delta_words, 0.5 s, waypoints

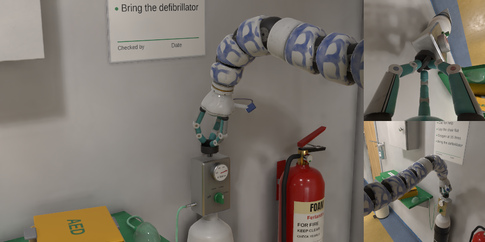R 72 348 1363, -20 94 27, -46 15 -88, 17, tips 0 -16 148, 14 8 146, -15 8 147. Camera 1492, 0 21 98, 100 2 0

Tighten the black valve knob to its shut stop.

R down 4 away 2 tipnear 3 cw 14 tipleft 4 close 5t500500499i493496501m502499500
